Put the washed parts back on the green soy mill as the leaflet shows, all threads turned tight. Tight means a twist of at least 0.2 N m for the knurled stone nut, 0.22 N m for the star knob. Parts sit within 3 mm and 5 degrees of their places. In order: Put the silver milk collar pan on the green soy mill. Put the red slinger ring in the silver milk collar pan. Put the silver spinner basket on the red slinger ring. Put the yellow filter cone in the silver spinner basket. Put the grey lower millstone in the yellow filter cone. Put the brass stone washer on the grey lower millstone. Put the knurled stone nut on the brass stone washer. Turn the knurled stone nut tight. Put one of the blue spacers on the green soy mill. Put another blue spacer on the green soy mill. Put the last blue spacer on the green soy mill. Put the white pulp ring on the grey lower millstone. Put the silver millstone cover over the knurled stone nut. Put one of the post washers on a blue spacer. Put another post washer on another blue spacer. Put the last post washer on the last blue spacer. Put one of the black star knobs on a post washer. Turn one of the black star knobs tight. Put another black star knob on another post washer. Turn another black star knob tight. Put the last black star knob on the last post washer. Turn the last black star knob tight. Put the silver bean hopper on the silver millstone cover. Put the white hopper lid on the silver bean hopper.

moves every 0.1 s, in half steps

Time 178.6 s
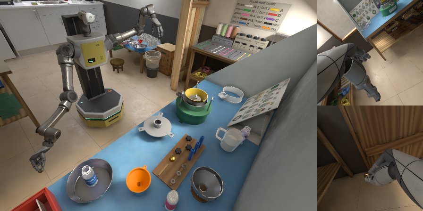C540 R329745362537562431412499452000t518546634i518557635m507549567r489547560e326701496 L500608654500600500427500568104t509510633i525388635m507387635r489387631e447618725

R498452502e502458500 L498450500e502452496
R498458502e500456498 L498456502e500456500
R498458500e500456498 L498458502e500458500
R498456500e500458498 L496458502e500458500
R500458500e500458498 L496460500e500458500
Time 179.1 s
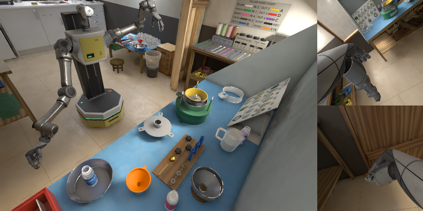C540 R329733362537562431412499452000t518546634i518557635m507549567r489547560e326689496 L499596654500600500427500568104t509510633i525388635m507387635r489387631e447606725

R500458502e500458498 L498458500e500458498
R498456502e500458498 L498456502e502456498
R498456502e500456498 L498456502e500456498
R498456500e500454498 L498456502e500456500
R498456500e500456498 L498454500e500454498
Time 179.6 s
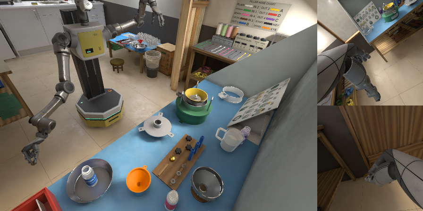C540 R329722362537562431412499452000t518546634i518557635m507549567r489547560e326678497 L499584654500600500427500568104t509510633i525388635m507387635r489387631e447595725

R500456500e500458498 L498456500e500456498
R500458502e500458498 L498458502e500458500
R498458502e500456498 L498458502e500458500
R498458502e500454498 L496458502e500456500
R498460500e500454496 L496460500e500458500
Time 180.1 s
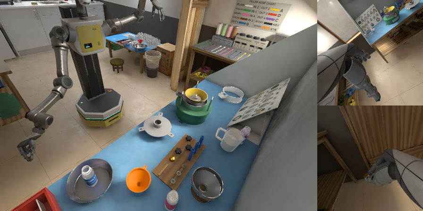C540 R329710362537562431412499452000t518546634i518557635m507549567r489547560e326666497 L499573654500600500427500568104t509510633i525388635m507387635r489387631e447583725

R498466500e500454496 L498466500e498462502
R498476502e500464496 L498476502e498472502
R500488502 L498488502
hold
hold
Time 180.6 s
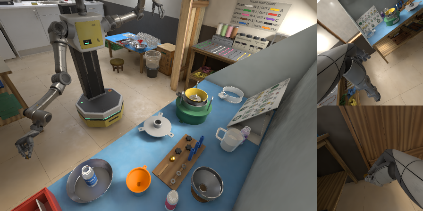C540 R329706362537562431412499452000t518546634i518557635m507549567r489547560e326660496 L500568654500600500427500568104t509510633i525388635m507387635r489387631e447578725

hold
hold
R492490501497500508500
R486484500496500516500
R478474502495500528500
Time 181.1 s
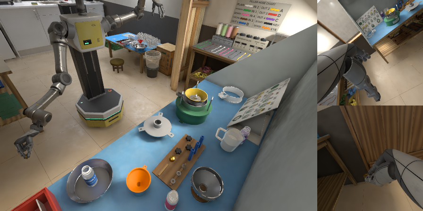C540 R328704362534563430413494452000t518546634i518557635m507549567r489547560e326660497 L499568654500600500427500568104t509510633i525388635m507387635r489387631e447578725

R470462503492502537500
R465448506489504547500
R463432510486504555500
R464414514485506561500
R470402519483508565500e529510525
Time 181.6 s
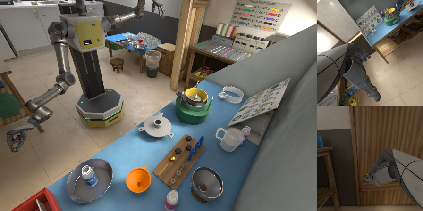C540 R318689364502564423425451457000t518546634i518557635m507549567r489547560e331664502 L500568654500600500427500568104t509510633i525388635m507387635r489387631e447578725

R479390524481510564500
R489384529479510562500
R498380534477510562500
R504378537475510560500
R514378540476510556500
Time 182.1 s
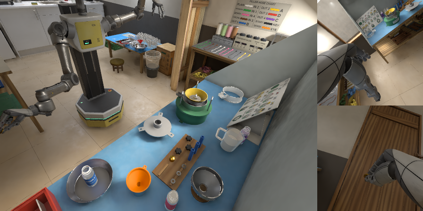C540 R314657372464539415464410475000t518546634i518557635m507549567r489547560e333668509 L500568654500600500427500568104t509510633i525388635m507387635r489387631e447577725

R522380543474510552500
R531384546473508549500e463516508
R535390548471506549500
R543394553469506545500
R548398555469504543500
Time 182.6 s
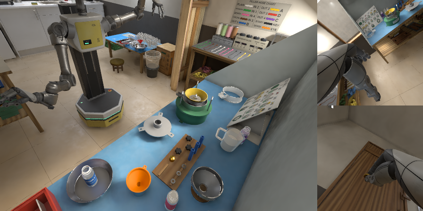C540 R323624384449497414507400499000t518546634i518557635m507549567r489547560e326672513 L500568654500600500427500568104t509510633i525388635m507387635r489387631e447578725

R554402558467504543500
R558408561467502541500
R561416565465500541500e443496484
R565422569463500540500e438492479
R569430572464498538500e442488476
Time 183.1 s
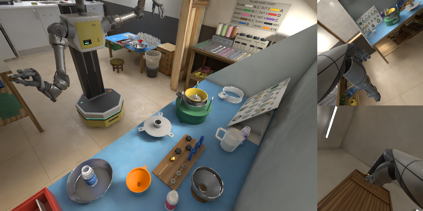C540 R340598402457454422544414526000t518546634i518557635m507549567r489547560e314672511 L500568654500600500427500568104t509510633i525388635m507387635r489387631e447577725

R573436574464496538500t504514495e444486474
R576444579462496538500e443480470
R575452585462494538500
R575464587462492538500
R577472589460490540500
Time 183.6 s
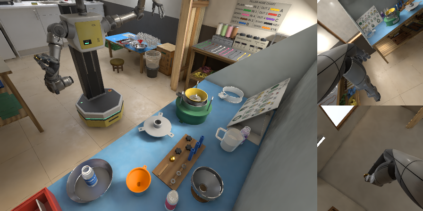C540 R363583425482420442567447552000t518546634i518557635m507549567r489547560e300668504 L500568654500600500427500568104t509510633i525388635m507387635r489387631e447577725

R577482591458488540500t504514495e440454455
R575492592458488540500t504514495e443448452
R570504596458486540500t504514495e447444452
R568514598458486540500t504514495e451438452
R564526597455484541500t504514495
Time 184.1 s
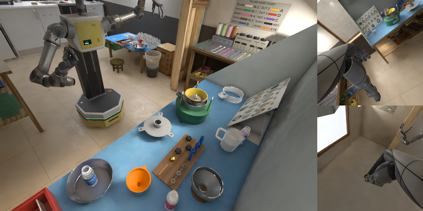C540 R385582452519405476570496571000t518547634i518557635m507549567r489547560e287656494 L500568654500600500427500568104t509510633i525388635m507387635r489387631e447577725

R558536597455482541500t504514495
R550548596453480543500t504514495
R542556595451480545500t505514495
R531566590451480545500t505514495e473402449
R519574583451478545500t505514495
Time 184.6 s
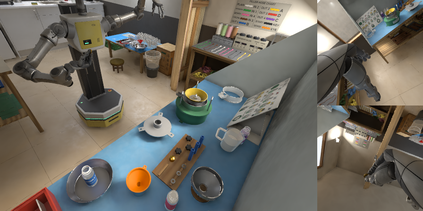C540 R401597480555419521548551571000t518547634i518557635m507549567r489547560e278636482 L500568654500600500427500568104t509510633i525388635m507387635r489387631e447577725

R508582573451476545500t505514495
R499584566451476545500t505514495
R486584555449476543500t505514495
R477582544449478543500t505514495
R466580533449478543500t505514495
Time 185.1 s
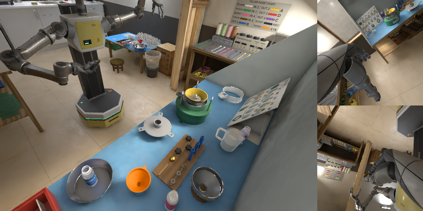C540 R401622499570464561507589545000t518547634i518558635m507549567r489547560e277613473 L500568654500600500427500568104t509510633i525388635m507387635r489387631e447577725

R457576522449476543500t505514495
R453570507449476541500t505514495
R450564495447478541500t505514495e522428484
R446554482445478540500t505514495
R443542472445480540500t505514495
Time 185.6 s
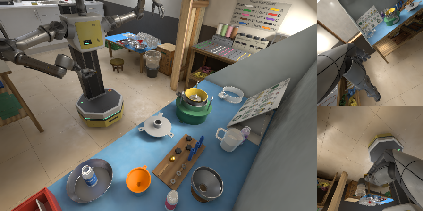C540 R387643501558522578467594498000t518547634i518558635m507549567r489547560e281595469 L500568654500600500427500568104t509510633i525388635m507387635r489387631e447577725

R444532458446480538500t505514495
R445520448444482536500t505514495
R448506438442484534500t505514495
R451492430442486534500t505514495
R456476423440488534500t505514495
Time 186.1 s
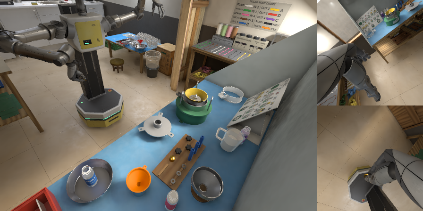C540 R372650486531574560443565449000t518547634i518558635m507549567r489547560e286582468 L500568654500600500427500568104t509510633i525388635m507387635r489387631e447577725

R463462418438488532500t505514495
R468450420441490528500t505514495
R474442425443494524500t505514495
R481442436452496519500t505514495
R487448450460496516500t505514495e524458503
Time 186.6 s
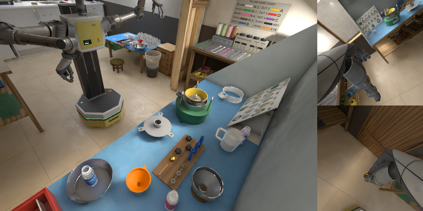C540 R363639464507598516438517423000t518547634i518558635m507549567r489547560e291572468 L500568654500600500427500568104t509510633i525388635m507387635r489387631e447578725

R490460465470498513500t505514495e520456504
R492468477479500508500t505514495e516468504
R495482489490500503500t505514495e508482503
Rt505514495
Rt505514495
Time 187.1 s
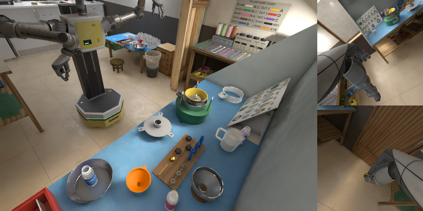C540 R361632458500600500438500421000t518547634i518558635m507549567r489547560e293565469 L500568654500600500427500568104t509510633i525388635m507387635r489387631e447578725

Rt506514495
Rt506514495
Rt506514495
Rt506514495
R496500500t506514495
Rt506514495
Rt506514495
Rt506514495
Rt506514495
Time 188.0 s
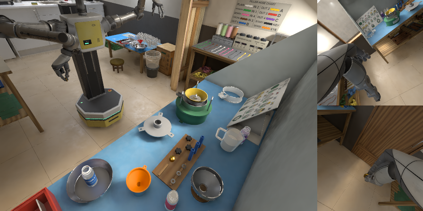C540 R361633457500600500438500421000t518547634i518558635m507549567r489547560e293565469 L500568654500600500427500568104t509510633i525388635m507387635r489387631e447578725

Rt506514495 B501500500
Rt506514495 B505500500
Rt506514495 B510500500
Rt506514495 B516501500
Rt506514495 B521501500
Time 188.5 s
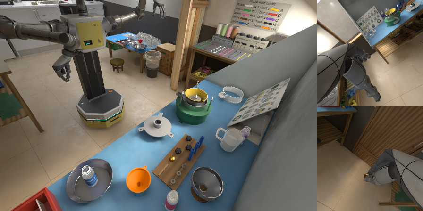C540 R365632454500600500438501421000t518547634i518558635m507549567r489547560e296565466 L503568651500600500427500568104t509510633i525388635m507387635r489387631e450577723

Rt506514495 B526501501
Rt506514495 B531501501
Rt506514495 B536501501
Rt506514495 B540501500
Rt506514495 B544502500
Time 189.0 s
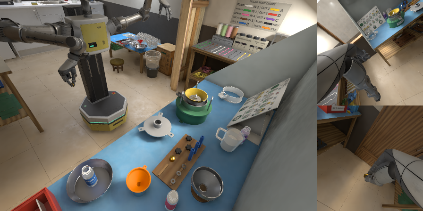C540 R379632442500600500438500421000t518547634i518558635m507549567r489547560e310565454 L518568639500600500427500568104t509510633i525388635m507387635r489387631e463577711

Rt506514495 B547502501
Rt506514495 B551502501
Rt506514495 B555502501
Rt506514495 B557502501
Rt506514495 B559502501
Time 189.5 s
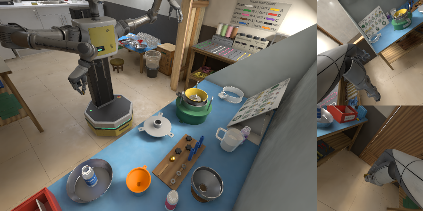C540 R402633422500600500439500421000t518547634i518558635m507549567r489547560e332565435 L540568620500600500426500568104t509510633i525388635m507387635r489387631e484577693

Rt506514495 B561502501
Rt506514495 B563502501
Rt506514495 B564502501
Rt506514495 B565502501
Rt506514495 B565502501
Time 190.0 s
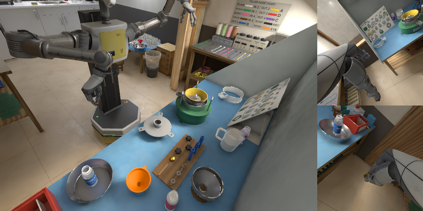C540 R430633400500600500439500421000t518547634i518558635m507549567r489547560e359565413 L566568598500600500426500567104t509510633i525388635m507387635r489387631e510578671

Rt507514495 B564503501
Rt507514495 B564503501
Rt507514495 B563502501
Rt507514495 B561502501
Rt507514495 B558502501
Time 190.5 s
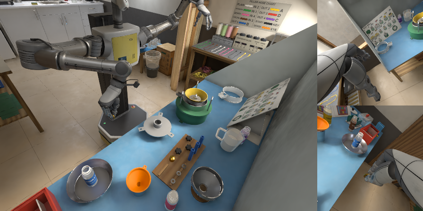C540 R456633378500600500439501420000t518547634i518558635m507549567r489547560e386565390 L593568576500600500426500567104t509510633i525388635m507387635r489387631e536578649

Rt507514495 B556502500
Rt507514495 B554502500
Rt507514495 B550502501
Rt507514495 B546501501
Rt507514495 B542501501
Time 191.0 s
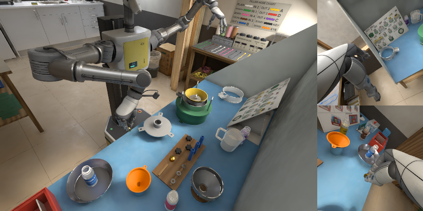C540 R478633360500600500440500420000t518547634i518558635m507549567r489547560e408565372 L614568559500600500426500567104t509510633i525388635m507387635r489387631e557578631

Rt507514495 B538501501
Rt507514495 B534502500
Rt507514495 B529501500
Rt507514495 B524501500
Rt507514495 B518501501
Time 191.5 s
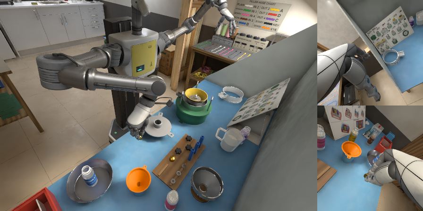C540 R491633350500600500440500420000t518547634i518558635m507549567r489547560e422565360 L626568549500600500426500567104t509510633i525388635m507387635r489387631e571578620

Rt507514495 B513501500
Rt507514495 B508500500
Rt507514495
Rt507514495
Rt507514495
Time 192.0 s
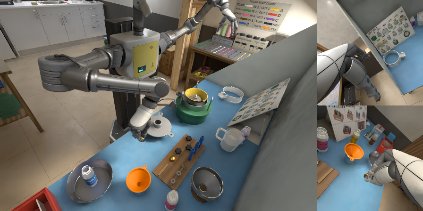C540 R492632348500600500440500420000t518547634i518558635m507549567r489547560e425565358 L628568547500600500426500567104t509510633i525388635m507387635r489387631e574578617

Rt507514495
Rt507514495
Rt507514495
Rt507514495
Rt507514495
Rt507514495
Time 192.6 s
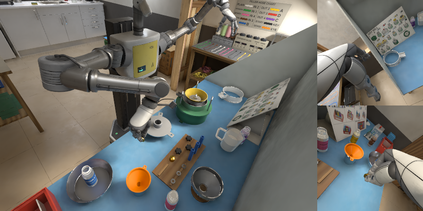C540 R493632348500600500440500420000t518547634i518558635m507549567r489547560e425565358 L628568547500600500426500567104t509510633i525388635m507387635r489387631e574578617

Rt507514495
R498502500t507514495
R498514500502500498500t507514495
R498530500507500495500t507514495
R498544500511500493500t507514495
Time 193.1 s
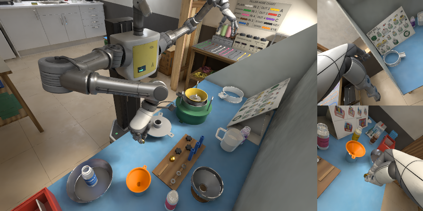C540 R493637348503600504440504420000t518547634i518558635m507549567r489547560e424566358 L628568547500600500426500567104t509510633i525388635m507387635r489387631e574578617

R498554500511500491500t507514495
R498564500513500489500t507514495
R498570500515500488500t507514495
R498566500513500487500t507514495
R498558500511500489500t507514495
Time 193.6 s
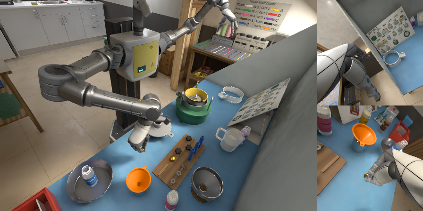C540 R493655348512598516441520422000t518547634i518558635m507549567r489547560e421574357 L628568547500600500426500567104t509510633i525388635m507387635r489387631e574578617

R498546500509500493500t507514495
R500538500t507514495
R500534500502500498500t507514495
R498530500t507514495
R498522500t507514495
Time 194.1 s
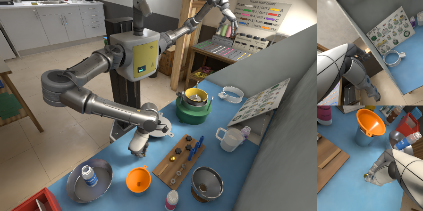C540 R494665348514597520442524423000t518547634i518558635m507549567r489547560e421579356 L628568547500600500426500567104t509510633i525388635m507387635r489387631e574578617

R498516502t507514495
R498510502t507514495
Rt505510497i501491497
Rt501503499i500497499
Rt500499500i500501500
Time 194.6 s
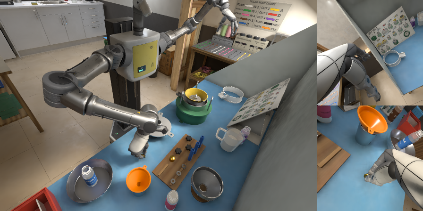C540 R494667348514597520442524423000t518546635i518558636m507549567r489547560e422580356 L628568547500600500426500567104t509510633i525388635m507387635r489387631e574578617

hold
Ri500501500
Rt500499500i500501500
Rt500497500i500503500
Rt498491499i499508499m500500502r500498504
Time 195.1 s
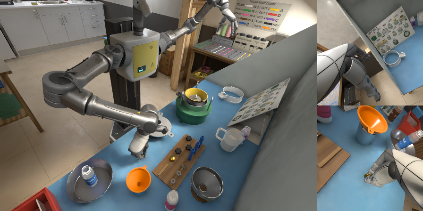C540 R494667348514597520442524423000t517543635i518561635m507549568r489547560e422580356 L628568547500600500426500567104t509510633i525388635m507387635r489387631e574578617

Rt498488499i498511499m500497505r500499505
Rt498488500i498512500m500498508r500499506
Rt498489500i499511501m500499504r500499506
Rt498489500i499513501m500500502
Rt498489500i500517501m500500502r500498504
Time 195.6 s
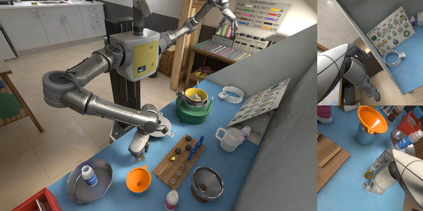C540 R494667349514597519442524423020t514525634i517575635m507547574r489545569e422580356 L628568547500600500426500567104t509510633i525388635m507387635r489387631e574578617

Rt498489500i500522500
Rt498489500i500525499m499500505
Ri500524499
Ri500520499
Ri500517499
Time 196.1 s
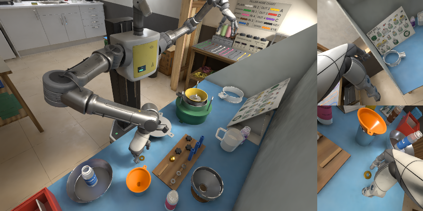C540 R494666349514597519442523422041t512512634i517593635m506547580r489543571e422579356 L628568548500600500426500567104t509510633i525388635m507387635r489387631e574577617

hold
Ri499513499
R494508497
Ri499511499
R494508499i499509499
Ri499508499
R494506499i499507499
hold
Ri499505500
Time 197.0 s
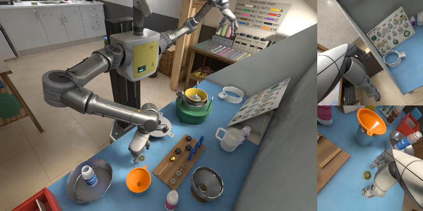C540 R494666348514597519442523422044t512512634i516597635m506547580r489543571e422579356 L628568547500600500426500567104t509510633i525388635m507387635r489387631e574577617

R496504500i499503500
Ri499502500
Ri499501500
R496504502i500501500
R496502502i500499500
hold
Ri500498500
R498500502i500497501
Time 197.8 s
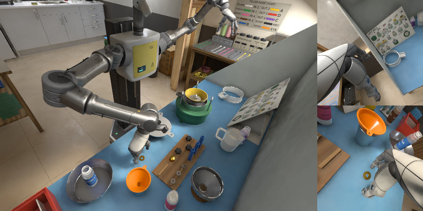C540 R494665348514597519442524422043t512512634i516596635m506547580r489543571e421579356 L628568547500600500426500567104t509510633i525388635m507387635r489387631e574578617

Ri500496501
Ri500496500
R498500500i500496500
R498498500
hold
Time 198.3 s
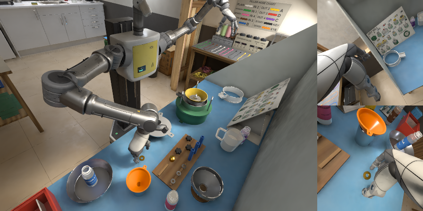C540 R494665348514597520442524423041t512512634i516591636m506547580r489543571e421579356 L628568547500600500426500567104t509510633i525388635m507387635r489387631e574578617

R498496502
hold
Ri500499500
R498500500
hold
R498498500498502500500
R498490498489508505500
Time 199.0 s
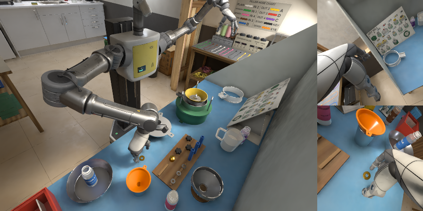C540 R494665348514597518440523423040t512512634i516590636m506547580r489543571e421579356 L628568547500600500426500567104t509510633i525388635m507387635r489387631e574578617

R498482496483512512500
R498480496480516516500e549496493
R498480496482516518500e551494493
R498482496484512514500
R498488498489508509500
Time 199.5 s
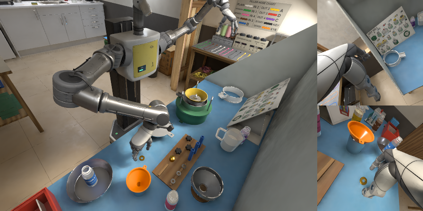C540 R493660346502600501429502429040t512512634i516590636m506547580r489543571e431578355 L628568547500600500426500567104t509510633i525388635m507387635r489387631e574577617

hold
R498498500498502502500
hold
hold
hold
Rt500497500i500504500
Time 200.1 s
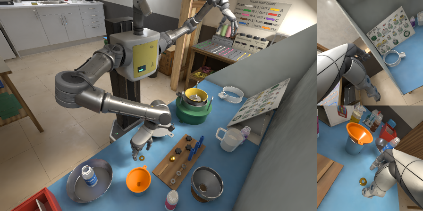C540 R493660346501600499428500430040t512512634i516590636m506547580r489543571e433578354 L628568547500600500426500567104t509510633i525388635m507387635r489387631e574577617

Rt498490501i500512501
Rt497483500i500515500
Rt497482499i500515499
Rt498488498i500511498
hold
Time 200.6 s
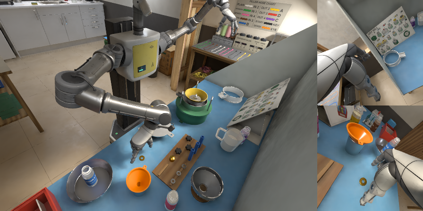C540 R493660346501600500428500430072t509491633i516611635m506547580r489543571e433578354 L628568547500600500426500567104t509510633i525388635m507387635r489387631e574577617

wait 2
Rt500504501i500498501
Rt501507501i500494501
Rt501510501i500491501
Rt502510500i500490500
Rt501509500i500490500
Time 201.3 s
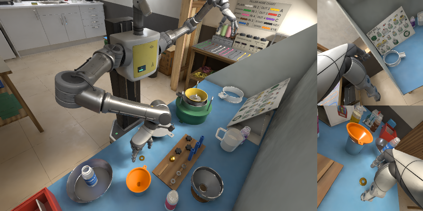C540 R493660346501600500428500430055t511502634i516599636m506547580r489543571e433578354 L628568547500600500426500567104t509510633i525388635m507387635r489387631e574577617

Rt502509497i500490496
Rt502509494i500490493
Rt502510491i500491490
Rt502510491i500491492
Rt502510494i501491495
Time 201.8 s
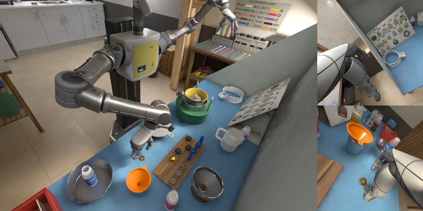C540 R493660346501600500428500430030t514518624i516582625m506547580r489543571e433578354 L628568547500600500426500567104t509510633i525388635m507387635r489387631e574577617

Rt502508497i501496498
Ri500498499
Rt499496503i500498499
Rt499497504i501494499m501500498r500500498
Rt499497499i500499500m500500501r500500501
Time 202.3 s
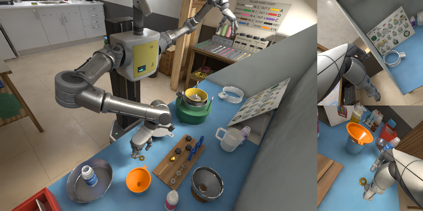C540 R493660346501600500428500430025t514520626i517575623m507547579r489543570e433578354 L628568547500600500426500567104t509510633i525388635m507387635r489387631e574577617

Rt501502497m500500501r500500501
hold
Rt501503499
Ri500498500
Rt500504499i501495499m500500498r500500498
Rt500501500i500499500m500501500r500501500
